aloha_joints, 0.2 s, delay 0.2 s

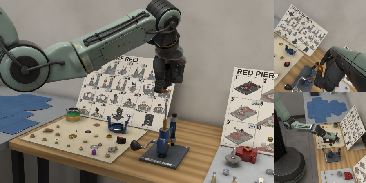R joints -5 29 88 28 -88 -39, 691 168 214, 0 5 -100, 63 77 4, 13, tips 22 33 129, 23 78 131, 8 53 79, -13 50 70. Torso joints 730. Base. Camera 360 -660 440, 28 93 -25, 96 -28 5
[-0.091, 0.499, 1.533, 0.487, -1.534, -0.674, 0.11, 0.022, 0.033, 0.129, 0.023, 0.078, 0.131, 0.008, 0.053, 0.079, -0.013, 0.050, 0.070, 0.730, 0.000, 0.000, 0.000]

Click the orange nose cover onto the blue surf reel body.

[-0.071, 0.512, 1.511, 0.486, -1.519, -0.689, 0.00, 0.022, 0.036, 0.127, 0.024, 0.074, 0.130, 0.008, 0.053, 0.078, -0.013, 0.050, 0.070, 0.730, 0.000, 0.000, 0.000]
